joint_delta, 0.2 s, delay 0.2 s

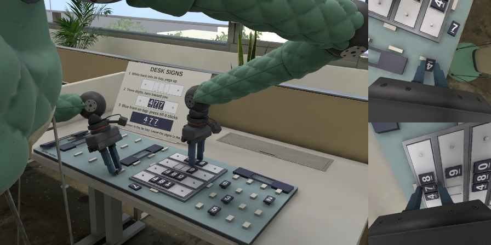R joints 68 63 -105 108 67 -62 -7, 620 -389 40, 0 -1 -100, -86 50 0, 39. L joints 38 22 -74 105 58 -76 140, 527 -137 34, -17 -36 -92, -92 39 1, 21. Torso joints 818. Camera -483 -436 560, 94 8 -34, 9 -100 3

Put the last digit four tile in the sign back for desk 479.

R507508506513505489505503 L505504506511507490504494
